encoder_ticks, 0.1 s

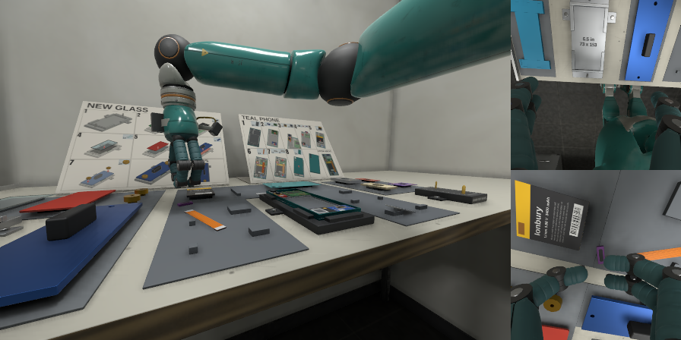R joints 117 41 -68 86 -87 97 54, 532 -20 34, 0 0 -100, -95 -30 0, 16, tips 0 -17 130, 12 16 130, -12 16 130. L joints 138 86 -67 120 -53 107 -18, 367 217 214, 0 0 -100, 0 -100 0, 126, tips 0 75 145, 12 -74 147, -12 -74 147. Torso joints 368. Base. Camera 179 -33 93, 93 -36 -8, -36 -93 0
3374,2510,1269,3025,1061,3153,2660,16,0,-17,130,12,16,130,-12,16,130,3618,3024,1286,3409,1445,3264,1843,126,0,75,145,12,-74,147,-12,-74,147,368,0,0,2048

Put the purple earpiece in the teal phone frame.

3375,2509,1268,3023,1061,3154,2663,18,0,-18,130,12,17,131,-12,17,130,3618,3024,1286,3409,1445,3264,1843,126,0,75,145,12,-74,147,-12,-74,147,368,0,0,2048
